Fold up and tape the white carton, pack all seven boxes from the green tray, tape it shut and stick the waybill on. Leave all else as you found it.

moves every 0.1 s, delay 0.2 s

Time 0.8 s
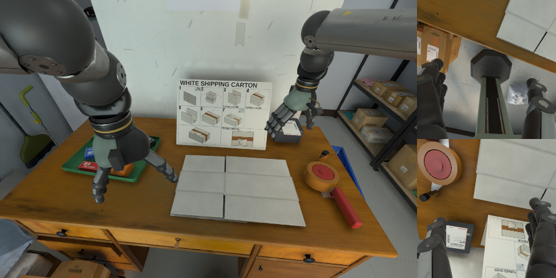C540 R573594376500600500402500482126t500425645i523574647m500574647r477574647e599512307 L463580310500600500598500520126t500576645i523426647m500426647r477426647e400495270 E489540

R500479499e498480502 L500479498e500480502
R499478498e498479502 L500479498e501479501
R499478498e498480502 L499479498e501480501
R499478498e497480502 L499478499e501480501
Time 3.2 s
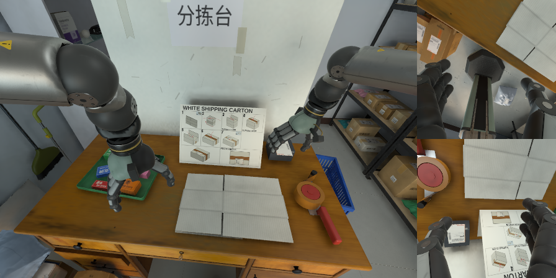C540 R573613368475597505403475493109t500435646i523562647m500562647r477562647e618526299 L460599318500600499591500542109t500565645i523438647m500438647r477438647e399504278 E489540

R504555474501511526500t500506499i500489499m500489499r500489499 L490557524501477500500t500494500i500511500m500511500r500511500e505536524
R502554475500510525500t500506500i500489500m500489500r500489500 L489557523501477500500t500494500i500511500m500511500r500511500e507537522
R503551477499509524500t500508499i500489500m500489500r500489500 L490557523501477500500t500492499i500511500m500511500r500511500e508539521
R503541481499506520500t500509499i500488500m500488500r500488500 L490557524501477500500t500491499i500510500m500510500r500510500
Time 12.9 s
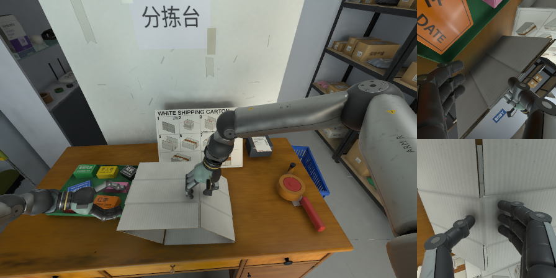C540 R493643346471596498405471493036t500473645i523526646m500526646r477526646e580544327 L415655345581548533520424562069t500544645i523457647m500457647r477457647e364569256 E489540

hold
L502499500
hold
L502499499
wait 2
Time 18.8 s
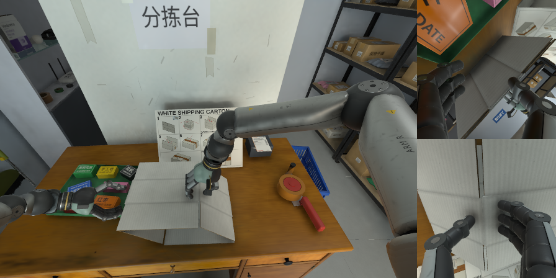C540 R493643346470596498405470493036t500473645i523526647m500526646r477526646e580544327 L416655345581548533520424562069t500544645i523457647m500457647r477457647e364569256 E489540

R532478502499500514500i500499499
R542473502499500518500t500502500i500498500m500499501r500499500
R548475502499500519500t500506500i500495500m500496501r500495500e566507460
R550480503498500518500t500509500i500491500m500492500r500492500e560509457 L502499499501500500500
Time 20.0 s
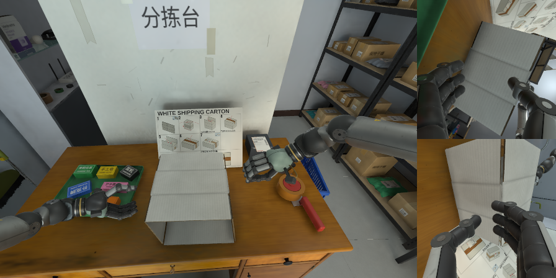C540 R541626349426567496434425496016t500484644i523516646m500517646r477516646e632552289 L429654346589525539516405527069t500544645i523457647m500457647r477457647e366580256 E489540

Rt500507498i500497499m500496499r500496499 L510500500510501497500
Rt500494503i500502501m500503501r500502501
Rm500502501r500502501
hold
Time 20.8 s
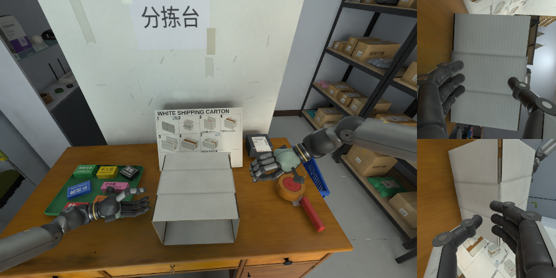C540 R544626349423564495436423496013t500484645i523514646m500515647r477515647e633553287 L438654346592509538510400500069t500544645i523457647m500457647r477457647e372590258 E489540

hold
hold
hold
R500511500501505504500
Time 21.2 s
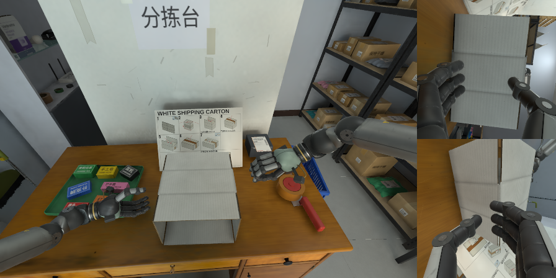C540 R545626350424564495436423496014t500484645i523514646m500515647r477515647e633553287 L438654346592509538510400501069t500544645i523457647m500457647r477457647e372590258 E489540

R501523502502512507500
R503535503503519511500
R504542504504523514500 L502498499500501500500
R504547504504525515500 L508499499
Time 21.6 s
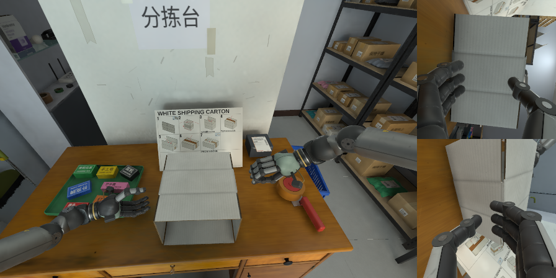C540 R545633351419559505441419502014t500483645i523514646m500515647r477515647e636557282 L438654346592509538510400501069t500544645i523457647m500457647r477457647e372590258 E489540

R502547505504525515500 L516500500500502500500
R491539503503522513500e488528515 L522501500500503500500
R479531501502518510500e483529521 L525500499
R474516500502511506500e485522518 L521500499500502500500
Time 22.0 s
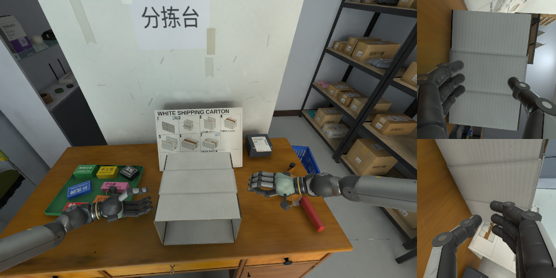C540 R546650354416543533459410513014t500483645i523515646m500515647r477515647e635565282 L441654347593509537510400500069t500544645i523457647m500457647r477457647e372591260 E489540

R475505498 L515500499
R479499497 L512498499
R484498497 L511498498
R491495499 L506495499498500500500
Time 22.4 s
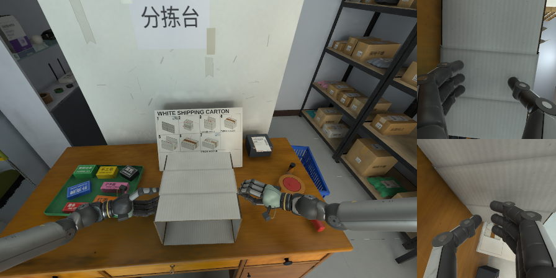C540 R536659354419534547470406517014t500483645i523515646m500515647r477515647e630574288 L450655347594509534510400500069t500544645i523457647m500457647r477457647e375591262 E489540

R494491498i500503502 L505490499496500500500
R495486499 L505484499493499499500
R496481500500499500500i500509504 L505480498490499499500t500501501r500502501
R496478500500498500500i500512505 L504478497487498499500
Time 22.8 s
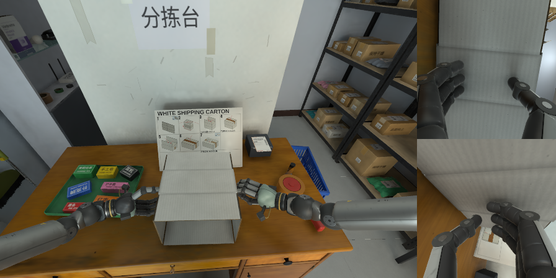C540 R533656354419534548470406517014t500483645i523508643m500515647r477515647e630573288 L452652347593511534510401505069t500544644i523457647m500457647r477455646e373588262 E489540

R497478502500497501500i500514506 L505478496486497499500r500503501
R497480503500497501500i500515506 L505480495485497499500
R497482504500496500500i500517506 L506481495484497499500t500502500
R496482506500495500500i500517506 L506482494482495499500
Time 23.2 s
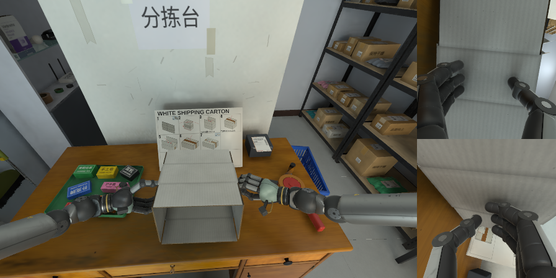C540 R533649355418534546470406517014t500483645i523507643m500515647r477515647e632570286 L452645346592516535509403521069t500544645i523457647m500457647r477456647e369582260 E489540

R496482508500494500500i500518506 L507482493480494498500r500503500
R496483510500493500500i500518506 L508483492479493498500
R496485510500493501500i500519506 L509485492480492498500
R495488510500492501500 L509487492480492497500
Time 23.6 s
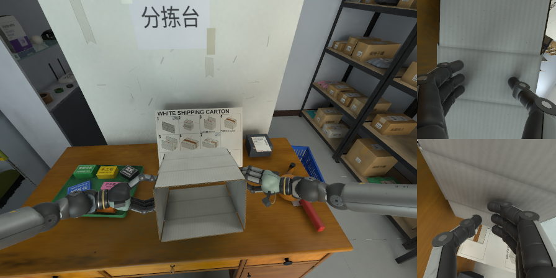C540 R534642358415535541469406515014t500483645i523511645m500515647r477515647e633567285 L453638344590524536505412547069t500545645i523457647m500457647r477457647e365575256 E489540

R494490510500492500500i500518505e491496516 L509489491479492496500e497491497
R493493510500492500500 L509491492479492496500
R493495510500492500500i500517504 L510494492480492496500
R493497509500492500500 L510498493480492495500
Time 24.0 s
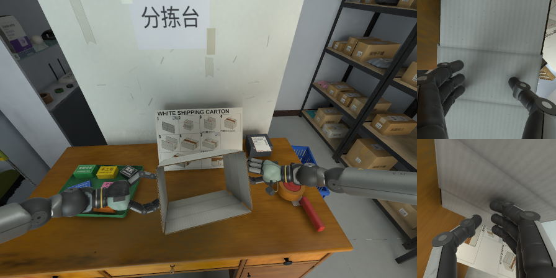C540 R534638364411534531468406511014t500483645i523514647m500515647r477515647e631565289 L455633341587532538494430571070t500545645i523457647m500457647r477457646e362570252 E489540

R493498508500492501500 L509500494480493494500t500500501r500503501
R493502506500493501500 L509502494480494494500
R493505505500494500500i500515503 L509504495481494494500
R493508503500495500500 L508507497483495494500
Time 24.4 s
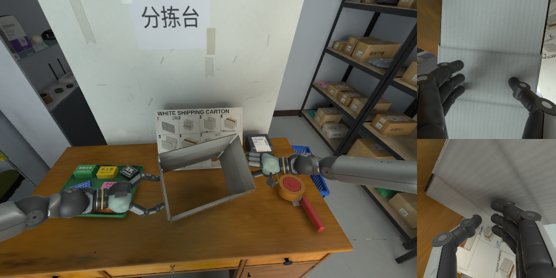C540 R533637368408534521467406508014t500483645i523516647m500515647r477515647e627565295 L457633338585538537481456588070t500545645i523457647m500457647r477457646e361569250 E489540

R493510501500496500500 L506511498484497495500t500501500
R493511500 L505511499487498496500
R494510499i500514503 L505510499490498496500t500501499
R494508497500499500500 L505508499492499497500
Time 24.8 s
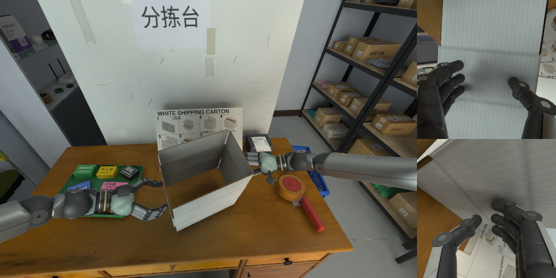C540 R533641371407534515466406505014t500483645i523516647m500515647r477515647e623567300 L458637336586540533473482594069t500544646i523457647m500457647r477456647e362571252 E489540

R495506496i500513503 L505506500494499498500
R495505497 L504506501495499498500
R494505497i500512504 L504506501496500498500r500504501
Ri500511504
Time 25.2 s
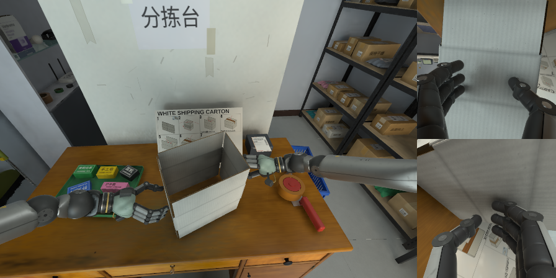C540 R533645372407534514466406505014t500483645i523518647m500515647r477515647e621570301 L459641335587540529470496595069t500545645i523457647m500457647r477457647e364574254 E489540

Ri500510504 L504501500499500500500
Ri500509503
Ri500509503 L505499500
R496500496t500498500i500510503m500502500r500502500 L503499500t500502501i500499500m500498500r500501501
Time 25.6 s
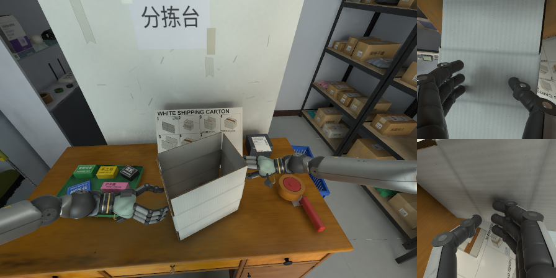C540 R533646372407534514466406505014t500483645i523518647m500515647r477515647e620571301 L459642335588539527471500596070t500545644i523457647m500457647r477457647e364574254 E489540

R505500500t500495500i500514502m500505500r500505500 L494499496t500506501i500495500m500495500r500497501
R514497504500498500500t500491500i500518502m500509500r500509500 L484496492t500511501i500492500m500491500r500492501
R520482506501494496500t500489500i500512499m500511500r500511500 L477481489t500513500i500489500m500489500r500487500e490484483
R519467502502490493500t500491500i500501498m500509500r500509500 L477464489502500502500t500511500i500489500m500489500r500487499
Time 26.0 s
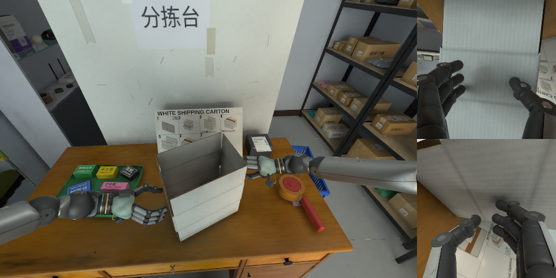C540 R535646373407534513466406505021t500480645i523529649m500519647r477519647e620571301 L456642334588539527471500596078t500549645i523453647m500453647r477455648e363573252 E489540

R509455496502486491500t500494500i500496498m500506500 L484458491508504508500
R500450490501483489500i500495498 L492461494514508514500
R496447488502482488500 L496464497518512519500
R496448487502482488500e487460510 L496469498518514521500
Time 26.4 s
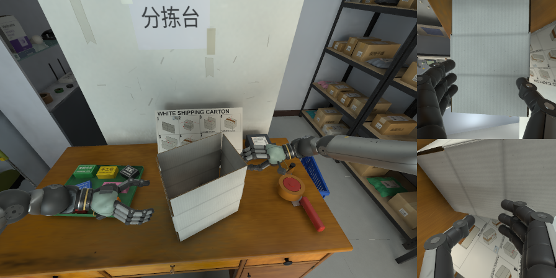C540 R540633372410543499457410497038t500472645i523530648m500527647r477527647e622561302 L449628331586544527474490596097t500559645i523443647m500443647r477443647e359566245 E489540

R495447487501482488500e481461513 L497470498518515521500e501476507
R494449487501483488500e475461515 L498470497518516520500
R495457489501485491500e475464514 L499470498517518520500
R496469490500489493500e477472511 L500471500516519521500
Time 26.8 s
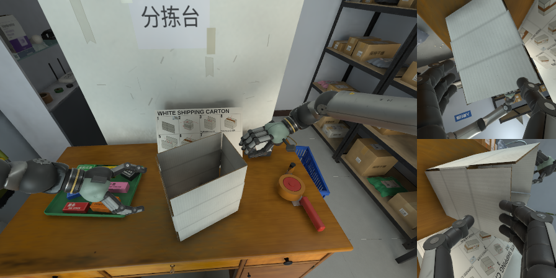C540 R538611367421558479445418482039t500471645i523528646m500528647r477528647e618543305 L447615330575561525501460592099t500559645i523442647m500443647r477443647e358556244 E489540

R498483495500494496500 L505472504514519520500
R500494498 L511473508513520520500
L516478512512522520500
L521484514512523520500
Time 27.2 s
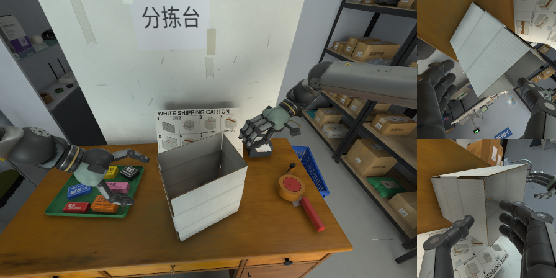C540 R537600364430564470441423474039t500471645i523528646m500528647r477528647e611531309 L449601332559578521545446572099t500560645i523442647m500443647r477442647e363542254 E489540

L523489516510522518500
L524491518508521516500e538469541
L524493517505514511500
L521494515503507506500
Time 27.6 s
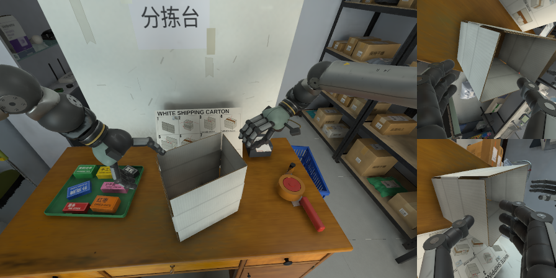C540 R537600364430564469441423474039t500471645i523528646m500528647r477528647e610531309 L456597338545588517575453546099t500560645i523442647m500443647r477442647e371532267 E489540

L512497508
L503498502
hold
hold
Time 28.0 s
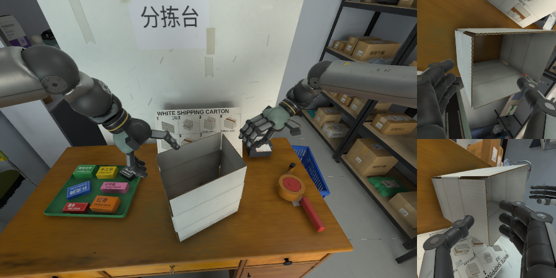C540 R537600364430564469442423474039t500471645i523528646m500528647r477528647e610531308 L463595343539591516583458537099t500560645i523442647m500443647r477442647e382525278 E489540

hold
hold
R491507497500498500500 L502512499500497500500
R483514496500495500500 L505523499501495500500
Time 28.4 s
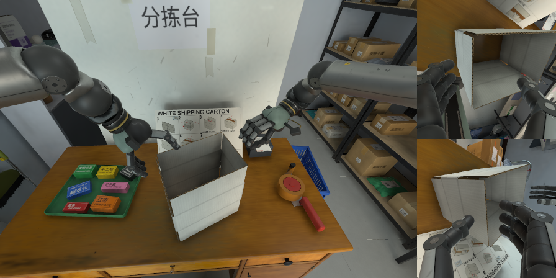C540 R537600364430564469442423474039t500471645i523528646m500528647r477528647e610531309 L464595344539591517583458537099t500560645i523442647m500443647r477442647e383525278 E489540

R479517496499495500500 L509526502501495500500
R478515496500496499500 L512521505500496500500
R478510491500497499500 L515512506
R478504487 L517503507
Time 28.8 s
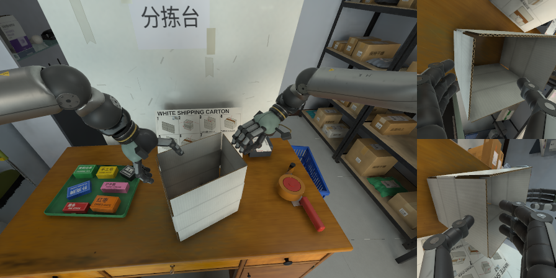C540 R529607363432564464443423470039t500471645i523528646m500528647r477528647e605534313 L468605345538591519580458542099t500560645i523442647m500443647r477442647e385530282 E489540

R480503487 L518499507500499501500
R483505488 L518500508500499502500
R484509489 L521504510499500504500
R483513490500500501500 L523509512497500506500r500505501
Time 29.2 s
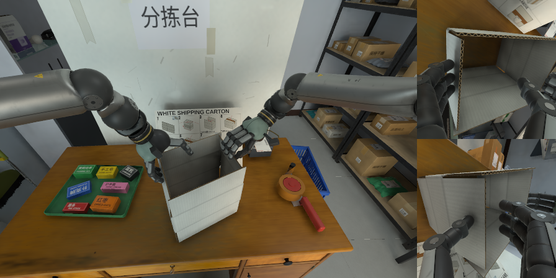C540 R521609358433565464443424470040t500471645i523528646m500528647r477528647e604536315 L475606349535592519581460543101t500560645i523442647m500441647r477438646e391530288 E489540

R484516490t500499500 L525514512496500508500r500507501
R488518491 L524519511495500509500m500504501r500509502
R491519492 L522522510494500510500m500505501r500510502
R493519494t500496501 L519525508494500512500m500506501r500512502
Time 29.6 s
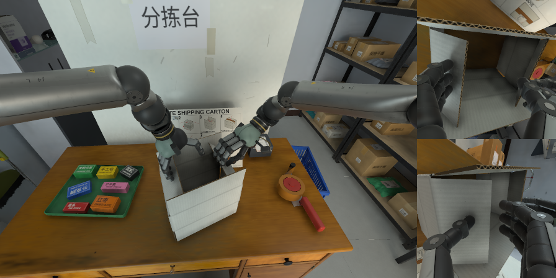C540 R515615356433565464443424469037t500473644i523528646m500528647r477528647e604540316 L484612354524596513585473545103t500560645i523441647m500439646r477436645e410529298 E489540

R496518496t500494502 L515526506494500512500i500502500r500512502
R497516497t500493502 L512526504494500511500m500507501r500513502
R498511498t500491503 L507523502496500509500r500511501
R499505499499501500500t500496502i500499500m500498500r500498500 L503518501498500506500
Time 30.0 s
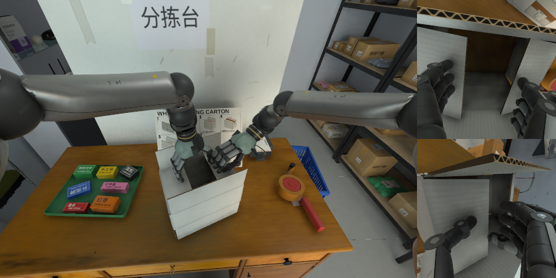C540 R513621355433564464443424469035t500475643i523528646m500528647r477528647e603543317 L489621357508600504588491547101t500560645i523442647m500441646r477441646e428530304 E489540

R504498500495504497500t500501502i500495500m500495500r500495500 L500511500499499503500
R510489504490509495500 Lt500500499m500502500r500502500
R517480508485514492500t500504500i500495500m500496500r500496500e503492498 Lr500499500
R523476510481519489500t500503499i500499500e503488496 Li500499500m500501500r500498500
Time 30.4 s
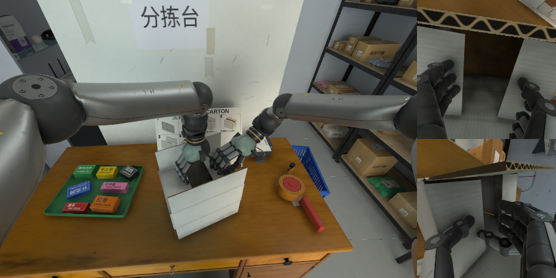C540 R514621355433564463440424476035t500473645i523526646m500525647r477525647e603544317 L490627357500600500588500547098t500560645i523442647m500444647r477449647e441533306 E489540

R526473511479521488500t500508497i500497499m500496499r500496499 L499501498r500496500
R526474509478520488500t500501500i500499500m500499500r500499500 Lm500499500r500495500
R523475507478520488500 Lr500494500
R519479503478521488500 Lm500498500r500494500
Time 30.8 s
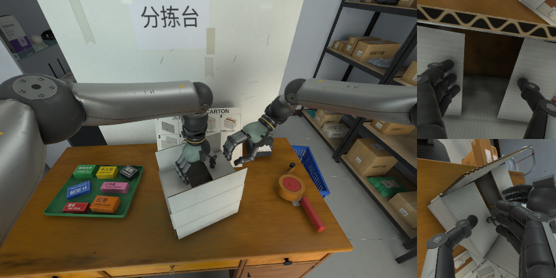C540 R526610360432564464427435522025t500479644i523522646m500521646r477521646e606539314 L490627357500600500588500547097t500559645i523442647m500444647r477448647e440533306 E489540

R515485495478521488500 Lm500498500r500494499
R511492486478520488500 Lr500494499
R508496481478520488500 Lr500494499
R506498479477521488500 Lt500501501r500498500
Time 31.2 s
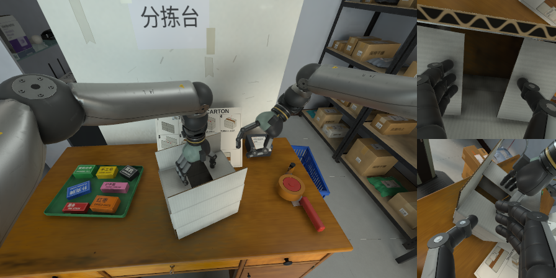C540 R533604358432564464431462562027t500477645i523522646m500522647r477522647e609539311 L491627357500600500588500547098t500559644i523442647m500443647r477442647e440533306 E489540

R505498479478520488500 Lm500498500r500501500
R503500479480519489500e512506489
R495507480485514492500 Lr500502500
R486514482491509495500t500502500i500499500m500498500r500498500
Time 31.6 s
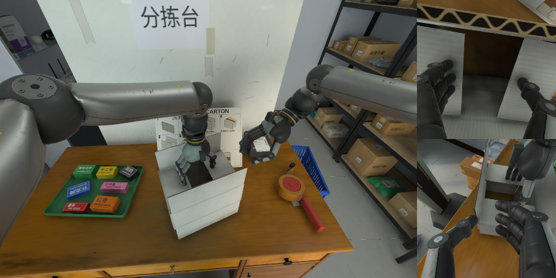C540 R536603351432564464448493585027t500477645i523522646m500522647r477522647e615542307 L490627357500600501588500547098t500559645i523442647m500443647r477440646e440533306 E489540

R481518485t500505500i500496500m500495500r500495500 Lm500498499
R482515489499501500500
R488509493t500505500i500496500m500495500r500495500
R495502497500500500500t500505500i500495500m500495500r500495500 Lm500499500
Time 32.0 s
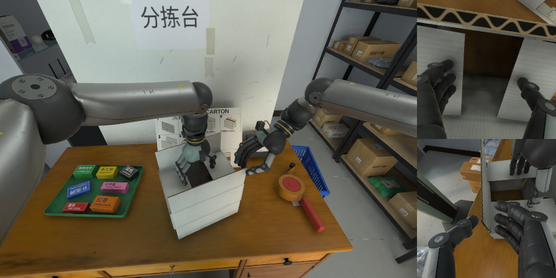C540 R530610344432564464458507591021t500480645i523520646m500518647r477518647e619548305 L490627358500600501588500547100t500560645i523442647m500442646r477441646e440534306 E489540

Rt500505500m500495500r500495500 Lt500501499m500501500
R500499499t500505500i500496500m500495500r500495500
Rt500505500i500495500m500495500r500495500
Rt500505500m500495500r500495500 Li500501500
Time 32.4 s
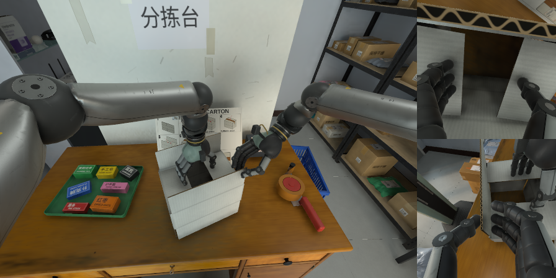C540 R529611344432564464458507591011t500485645i523515646m500513647r477513647e619548305 L490627357500600501588500547100t500560645i523442646m500442646r477441646e440534306 E489540

Rt500503500i500495500m500495500r500495500
Rt500500499i500495500m500495500r500495500
Rt500499500i500495500m500495500r500495500
Ri500495500r500499500
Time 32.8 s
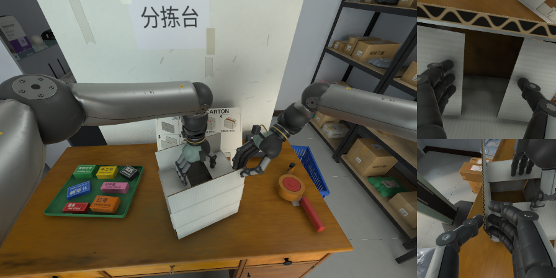C540 R529611343432564464458507591003t500488645i523511646m500508647r477508647e619548305 L490627358500600501588500547100t500560644i523442646m500442646r477441646e440534306 E489540

Rt500501499i500498500m500499499r500498499 Lt500500501
Rt500507497i500498499m500497498r500496498
Rt500513494i500496498m500495497r500493497 Li500500501
Rt500517492i500494497m500492496r500491496
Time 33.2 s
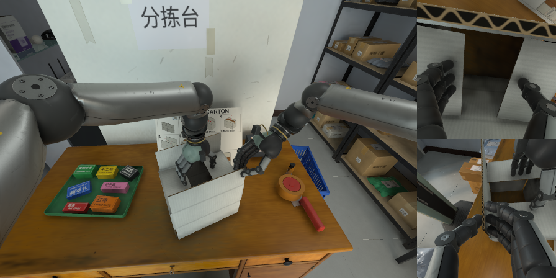C540 R529611344432564464458507591001t500487645i523506646m500506647r477507647e619548305 L490627357500600501588500547100t500560645i523442646m500442646r477441646e440534306 E489540

Rt500515493
Rr500491496
Rm500492497
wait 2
R499499500499500499500
R498500502497501498500 Lt500499500i500501500m500503501r500503501
R496501506493503496500 Lt500495500i500504500m500507501r500506501
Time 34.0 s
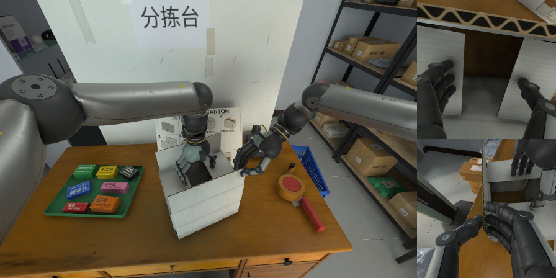C540 R529611344432564464458507591000t500489644i523505646m500506646r477506647e618548305 L490627358500600501588500547100t500560645i523442647m500442646r477441646e440533306 E489540

R494503510489505494500 Lt500492499i500508499m500510500r500509500
R492505513486507492500 Lt500488500i500511500m500512500r500511500
R491507515483508489500 Li500512500m500512500r500511500
R490509515481509488500 Lt500492500i500512500m500512500r500512500
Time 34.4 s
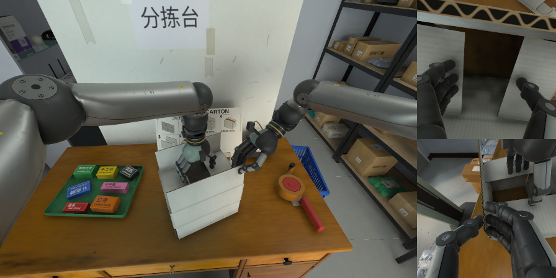C540 R527612347434564460464520591000t500489644i523505645m500505646r477506647e614548310 L490627358500600501588500547089t500556645i523446646m500449647r477447647e440534306 E489540

R490511515481509487500e456493526 L498500499t500493500i500512500m500512500r500512500
R491513513482509487500e455491522 L498490499t500492500i500512500m500512500r500512500
R492515511483509487500e452495521 L498476498t500491500i500512500m500512500r500512500e504483494
R493515508484508487500e453498518 L497458498t500490500i500512500m500512500r500512500e506467490
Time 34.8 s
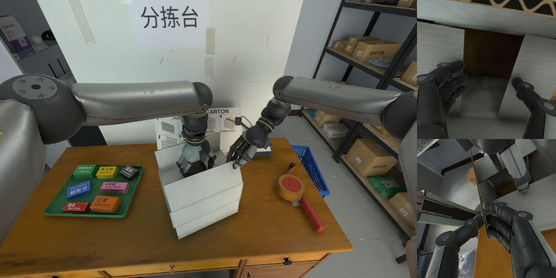C540 R524614354439562450481550585000t500489644i523504645m500505646r477506647e598546320 L490626358500600500588500547069t500549645i523459646m500463647r477460647e440534306 E489540

R495514506487506489500t500511496i500498499m500494498r500493497e458500514 L496446499500496499500t500490500i500512500m500510500r500512500e504461487
R496510504497502497500t500503499i500499499m500498499r500498499 L491448500500486497500t500490500i500511500m500505500r500505500e492471488
R496507502507497505500t500499500i500500499m500500499r500501500 L484463500499476494500t500489500i500505500m500504500r500505500e479481490
R497505502514492510500i500500499m500500499 L479479501499470492500t500488500i500504500m500502500r500504500e469492494
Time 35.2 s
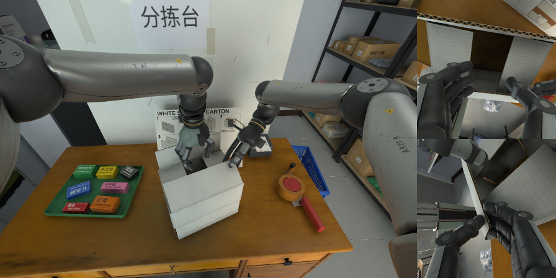C540 R522620358443560444497567574000t500489644i523505646m500506647r477506647e580544327 L489606358502600501583498555044t500538645i523474646m500476647r477474647e439518300 E489540

R496504502519488514500i500498500 L478491501500468492500t500488500
R494504502524485517500i500499499 L478497501500467492500t500495499i500505499m500504499r500504499
R494504502527482519500t500500499i500501499m500503500r500503500 L479497501500468492500t500499500i500501500m500501500r500501500
R493503501531478522500t500497499i500506499m500508500r500507500 L480496501500468492500t500498500m500499500
